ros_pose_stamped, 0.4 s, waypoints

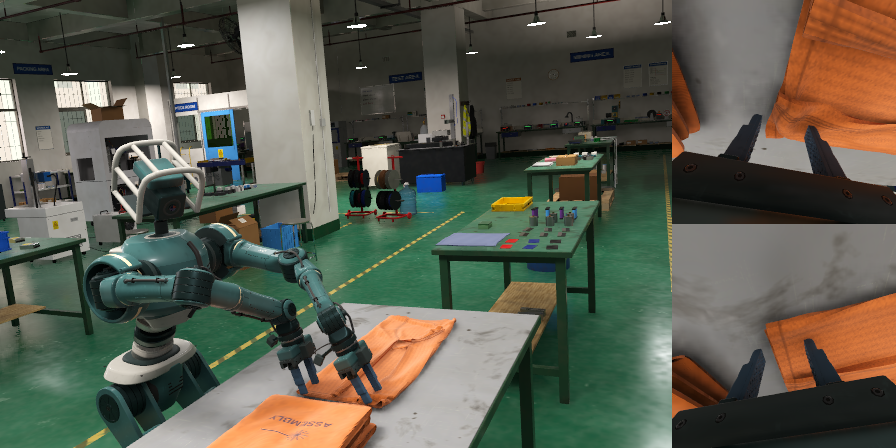R 469 2 829, 26 4 -96, 1 100 4, 51. L 655 -2 833, 42 7 -90, -2 100 7, 55. Base. Camera 1292 -1323 1512, -46 87 -16, 89 45 -9
right_pose: {position: {x: 0.4695, y: 0.0022, z: 0.8288}, orientation: {x: 0.007, y: 0.991, z: 0.020, w: 0.132}}
right_gripper: {position: 0.0509}
left_pose: {position: {x: 0.6550, y: -0.0023, z: 0.8326}, orientation: {x: 0.000, y: 0.976, z: 0.035, w: 0.217}}
left_gripper: {position: 0.0555}
base: {forward: 0.0000, left: 0.0000, turn_left: 0.000}

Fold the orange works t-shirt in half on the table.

right_pose: {position: {x: 0.4714, y: 0.0034, z: 0.8179}, orientation: {x: 0.007, y: 0.991, z: 0.020, w: 0.133}}
left_pose: {position: {x: 0.6582, y: -0.0020, z: 0.8206}, orientation: {x: 0.000, y: 0.975, z: 0.035, w: 0.218}}
base: {forward: -0.0001, left: 0.0001, turn_left: 0.000}
